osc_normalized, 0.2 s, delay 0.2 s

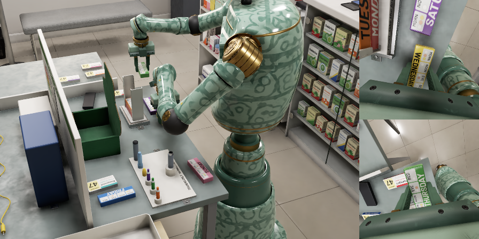R 482 -240 122, 0 0 -100, -93 -38 0, 39. L 337 9 19, 0 0 -100, -86 -51 0, 39. Base. Camera 81 1521 1023, 11 -83 -55, -99 -13 1

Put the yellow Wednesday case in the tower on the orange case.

[0.000, 0.000, 0.000, 0.000, 0.000, 0.000, 0.47, 0.002, -0.001, 0.273, 0.000, 0.000, 0.000, 0.47, 0.000, 0.000, 0.000]
